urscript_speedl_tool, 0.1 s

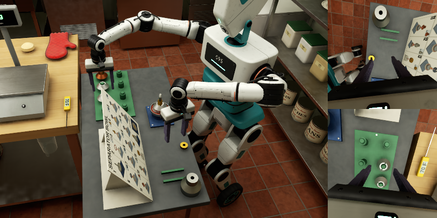R -274 975 1133, 1 100 0, -98 1 -19, 84. L 82 932 786, 0 100 -1, -88 0 -48, 68. Base. Camera 1953, 3 70 71, 100 -4 0

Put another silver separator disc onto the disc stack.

speedl(in_tool([-0.007, 0.012, 0.056, 0.00, 0.00, 0.00]), a=5) # right
rq_move(88) # right
speedl(in_tool([0.000, 0.000, 0.000, 0.00, 0.00, 0.00]), a=5) # left
rq_move(119) # left
set_base([0.000, 0.000, 0.00])
